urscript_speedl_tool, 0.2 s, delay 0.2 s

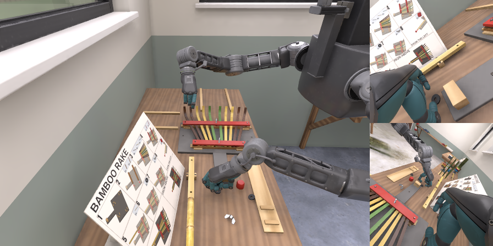R 30 468 881, 0 100 0, 5 0 -100, 25, tips 16 19 106, 16 75 108, 6 43 74, -10 40 66. L 120 644 561, 1 100 0, 100 -1 -4, 19, tips 17 -23 106, 17 -70 108, 6 -43 74, -10 -40 66. Base. Camera 650, 0 54 84, 100 0 0

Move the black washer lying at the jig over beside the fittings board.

speedl(in_tool([0.000, 0.000, 0.000, 0.00, 0.00, 0.00]), a=5) # right
rq_move(189) # right
set_thumb([0.000, 0.000, 0.000]) # right
set_index([0.000, 0.000, 0.000]) # right
set_middle([0.000, 0.000, 0.000]) # right
set_ring([0.000, 0.000, 0.000]) # right
speedl(in_tool([0.000, -0.001, 0.039, 0.00, 0.00, 0.00]), a=5) # left
rq_move(203) # left
set_thumb([0.000, 0.000, 0.000]) # left
set_index([0.000, 0.000, 0.000]) # left
set_middle([0.000, 0.000, 0.000]) # left
set_ring([0.000, 0.000, 0.000]) # left
set_base([0.000, 0.000, 0.00])
